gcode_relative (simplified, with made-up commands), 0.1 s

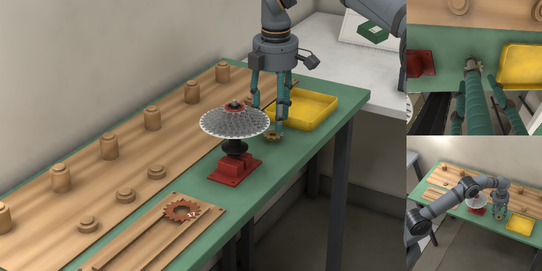R 615 -342 48, 0 1 -100, 71 -70 0, 62. Base. Camera -37 899 775, 50 -72 -48, -83 -55 -3

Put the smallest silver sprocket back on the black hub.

G91 G1 X0.0 Y-0.1 Z-3.5
